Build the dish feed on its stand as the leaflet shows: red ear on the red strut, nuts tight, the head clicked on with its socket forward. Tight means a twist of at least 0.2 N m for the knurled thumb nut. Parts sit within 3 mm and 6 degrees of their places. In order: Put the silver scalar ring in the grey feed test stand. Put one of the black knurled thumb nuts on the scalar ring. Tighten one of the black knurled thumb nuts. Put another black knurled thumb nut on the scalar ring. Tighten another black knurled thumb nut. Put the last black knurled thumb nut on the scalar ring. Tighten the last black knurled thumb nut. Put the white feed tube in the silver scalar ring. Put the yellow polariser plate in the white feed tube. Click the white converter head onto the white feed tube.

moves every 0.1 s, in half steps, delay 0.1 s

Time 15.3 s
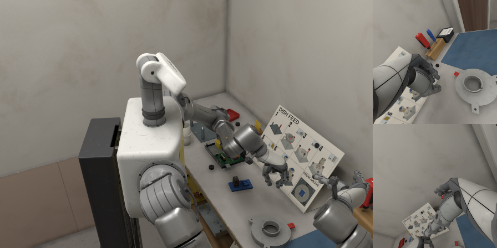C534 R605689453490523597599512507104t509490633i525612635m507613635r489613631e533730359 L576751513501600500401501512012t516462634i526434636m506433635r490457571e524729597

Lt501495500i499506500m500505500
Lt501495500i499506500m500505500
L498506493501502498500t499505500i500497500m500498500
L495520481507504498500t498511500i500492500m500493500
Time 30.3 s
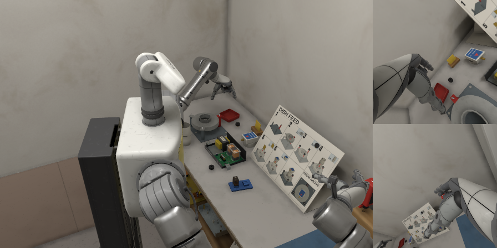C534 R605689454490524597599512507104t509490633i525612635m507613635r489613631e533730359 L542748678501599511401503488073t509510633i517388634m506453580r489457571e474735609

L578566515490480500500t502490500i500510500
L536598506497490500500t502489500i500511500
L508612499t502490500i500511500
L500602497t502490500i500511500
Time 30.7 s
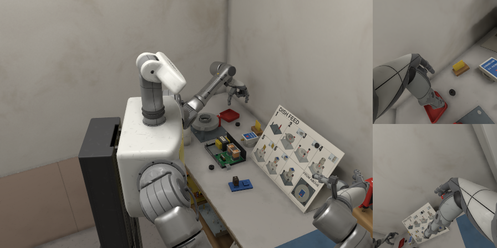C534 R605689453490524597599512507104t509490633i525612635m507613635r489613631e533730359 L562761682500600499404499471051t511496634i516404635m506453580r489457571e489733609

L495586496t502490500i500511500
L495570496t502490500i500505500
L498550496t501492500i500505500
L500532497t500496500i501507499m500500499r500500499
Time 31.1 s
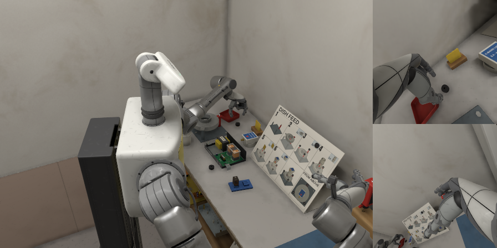C534 R604689453490524597599512507104t509490633i525612635m507613635r489613631e533730359 L562780682500600499404500471033t513484634i516417635m506453580r489457571e489737605

L497518497t500504500i500501500m501500500r501500500
L497508497t500502500i500501500m500499500r501500500
Lt500498500m500500501r500500501
Lt501488499i501511499m500500499r499500499
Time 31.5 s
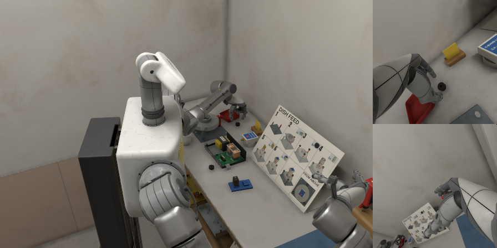C534 R604689453490524597599512507104t509490633i525612635m507613635r489613631e533730359 L562785682500600500404500471031t513483634i517420635m507453580r490457571e490738604

L498498499t500499500i499500500m500501500r499500500
Lt500499500i499499500m499500500
Lt499503501i499494501m500500501
L497508497
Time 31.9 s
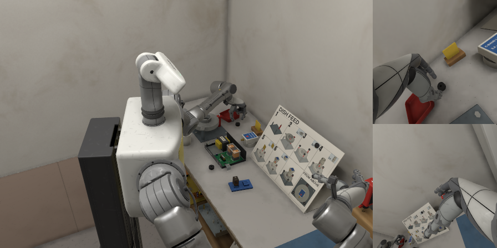C534 R604689453490524597599512507104t509490633i525612635m507613635r489613631e533730359 L562785682500600500404500471022t514477634i517424635m507453580r489457571e490738604

L497520497i500499500
L497530497
L498530499t500497500i500503500
L500526497t501494499i501505499m500500499
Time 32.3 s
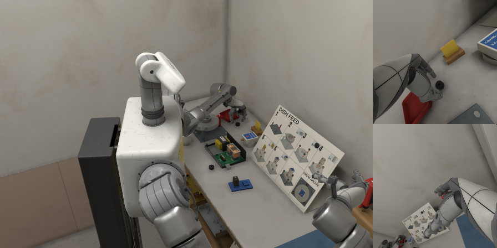C534 R604689453490524597599512507104t509490633i525612635m507613635r489613631e533730359 L562789682500600500404500471026t514479635i516420635m507453581r489457571e490739604

L500518497t500498500i500501500
Li499500500
L498500499t500501500i499499500
Lt500499500i500501500m500500501
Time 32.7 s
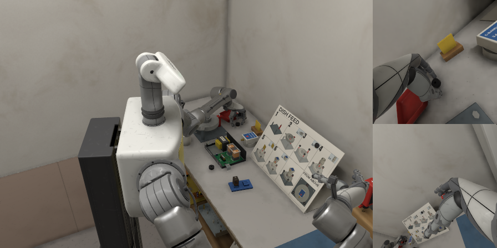C534 R604689453490524597599512507104t509490633i525612635m507613635r489613631e533730359 L562794682500600500404500471022t514476634i516422635m507453580r489457571e491739603

Lt501495500i500504500
Li500504500
Lt501494500i500505500
Lt501495500i500505500
Lt501495500i500505500
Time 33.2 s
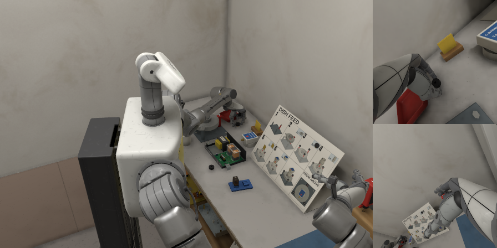C534 R604689453490524597599512507104t509490633i525612635m507613635r489613631e533730359 L562794682500600500404500471017t515472635i516425635m507453580r489457571e491739604

Lt501495500i500505500
Lt500499500i500503500
Lt501494498i501506498m500500499
Lt501487496i502512496m500500497r500500497
Lt502482494i503517494m500500496
Lt501482494i502516495r500500497
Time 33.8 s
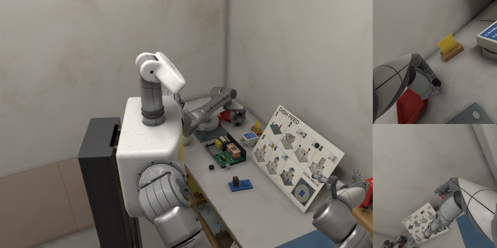C534 R604689453490524597599512507104t509490633i525612635m507613635r489613631e533730359 L562794682500600500404500471010t515468634i517430635m507453579r489457571e491739603

Lt501483495m500500497r500500497
Lt501483495m500500497r500500497
Lt501483495m500500497r500500497
L497496497t501483495m500500497r500499497
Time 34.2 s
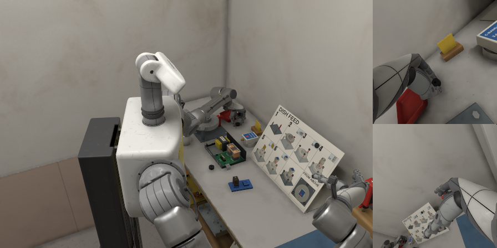C534 R604689453490524597599512507104t509490633i525612635m507613635r489613631e533730359 L562794682500600500404500471009t516467634i516431635m507453575r489456566e491739603

L497480497t501483495m500500497r500499497
L498458499t501483495m500500497r500499497
L500432500t501483495m500500497e501496506
L497414497t501483495m500499497r500499498e498492509
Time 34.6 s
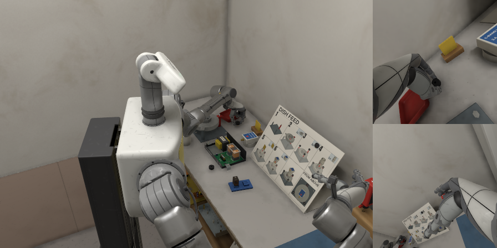C534 R604689454490524597599512507104t509490633i525612635m507613635r489613631e533730359 L562792682500600500404500471009t516467634i516431635m507453572r489456563e490739604

L491396498t501483495
L480386499t501483495r500498499
L446410497t501483495m500499499
L412442497t501483495
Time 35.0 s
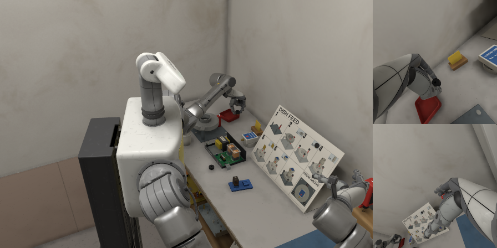C534 R604689453490524597599512507104t509490633i525612635m507613635r489613631e533730359 L561771682500600501404500470010t516467634i516431635m507452568r489454561e488737606

L397474496t501483495
L404488497t501483495
L427508497t501483495
L451526496t501483495
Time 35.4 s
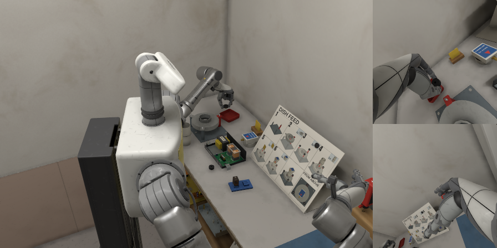C534 R604689453490524597599511507104t509490633i525612635m507613635r489613631e533730359 L543763681500600501404501470010t516467634i516431635m507451568r489453560e474738606

L474532497t501483495e495512488
L488524498t501483495e505510491
L497514497t501483495e505504497
L500508497t501483495
